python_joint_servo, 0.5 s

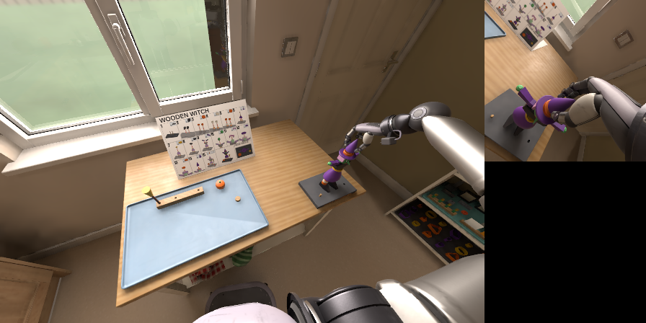R joints 159 77 21 77 -60 -59 -28, 495 -456 261, -1 4 -100, 96 27 0, 23, tips 12 20 105, 20 56 106, 5 55 105, -9 36 47. Torso joints 768. Base. Head -7 49. Camera 127 -12 658, 66 -8 -75, -13 -99 0
arm.servo_j([2.773, 1.345, 0.371, 1.342, -1.047, -1.037, -0.484])
arm.gripper.move(0.023)
arm.move_thumb(0.012, 0.020, 0.105)
arm.move_index(0.020, 0.056, 0.106)
arm.move_middle(0.005, 0.055, 0.105)
arm.move_ring(-0.009, 0.036, 0.047)
torso.move(0.768)
base.move(0.000, 0.000, 0.000)
head.move(-0.129, 0.848)

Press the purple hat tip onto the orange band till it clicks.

arm.servo_j([2.730, 1.360, 0.406, 1.343, -1.061, -1.029, -0.484])
arm.gripper.move(0.008)
arm.move_thumb(0.014, 0.033, 0.101)
arm.move_index(0.019, 0.048, 0.103)
arm.move_middle(0.005, 0.050, 0.103)
torso.move(0.767)
